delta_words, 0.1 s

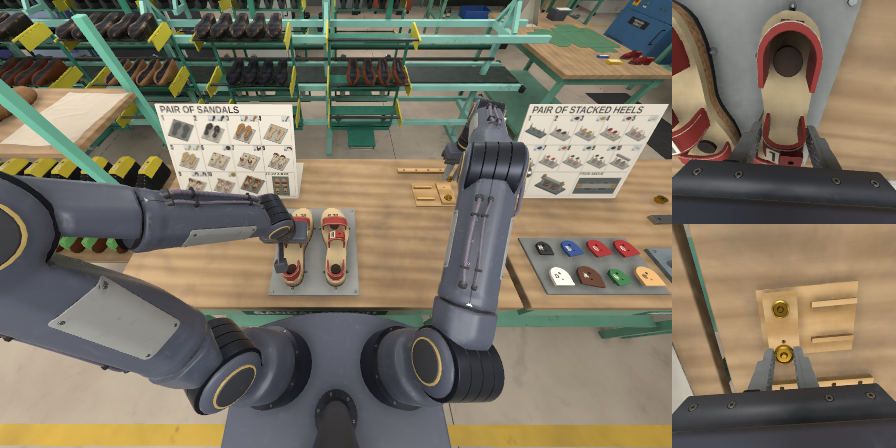R 399 558 574, 0 100 0, -100 0 0, 23. L -125 560 318, 1 95 31, -100 1 0, 54. Base. Head 0 56. Camera 627, 0 83 56, 100 0 0

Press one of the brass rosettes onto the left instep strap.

R right 0 close 23 L right 0 tipaway 0 open 9 B500500500
